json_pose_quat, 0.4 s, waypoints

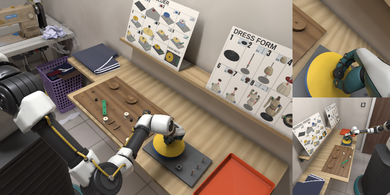R 427 -502 73, 0 0 -100, 97 -24 0, 23, tips 15 27 124, 24 67 125, 6 64 125, -10 43 56, -22 42 51. Base. Camera -245 -697 919, 67 34 -66, 51 -86 8
{"arm": {"position": [0.427, -0.502, 0.073], "rotation": [0.001, 0.786, 0.618, -0.001], "gripper": 0.023, "thumb": [0.015, 0.027, 0.124], "index": [0.024, 0.067, 0.125], "middle": [0.006, 0.064, 0.125], "ring": [-0.010, 0.043, 0.056], "little": [-0.022, 0.042, 0.051]}, "base": [0.000, 0.000, 0.000]}

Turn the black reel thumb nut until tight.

{"arm": {"position": [0.427, -0.500, 0.073], "rotation": [0.001, 0.756, 0.655, -0.002], "gripper": 0.034, "thumb": [0.015, 0.021, 0.124], "index": [0.024, 0.073, 0.126], "middle": [0.006, 0.071, 0.125], "ring": [-0.010, 0.041, 0.056], "little": [-0.021, 0.041, 0.051]}}
